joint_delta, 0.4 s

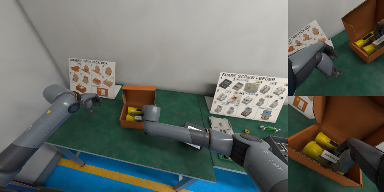R joints 52 29 -77 100 20 -67 89, 543 86 860, -2 18 -98, 100 9 0, 25, tips 16 23 123, 25 64 125, 6 65 125, -14 65 121. L joints -11 53 8 131 49 -72 28, 485 345 973, 1 -14 -99, -100 1 -1, 44, tips 17 -16 124, 26 -77 125, 6 -77 125, -15 -77 121. Torso joints 682. Base. Head 9 43. Camera 132 13 1442, 72 12 -68, 16 -99 0

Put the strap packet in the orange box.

R500500500499500500500507t500497500i500504500m500503500r500503500 L500500500500500500500499t500500500i500500500m500500500r500500500 E501500
